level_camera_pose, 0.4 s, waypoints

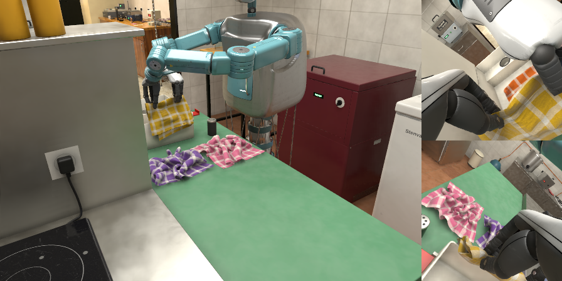R -147 419 1262, 0 100 0, 45 0 -89, 0, tips 12 35 124, 19 50 125, 5 50 126. L -238 419 1208, 0 100 0, 60 0 -80, 0, tips 13 -36 125, 18 -51 126, 3 -51 125. Base. Camera 601, -1 44 90, 100 3 0
R463605566500600500545500411000t500500500i500500500m500500500 L441605552500600500560500420000t500500500i500500500m500500500 B500500500

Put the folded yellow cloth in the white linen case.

R452634586500600500545500411000t505521492i501487494m500493496 L429634572500600500568500427000t504476491i502516493m501507496
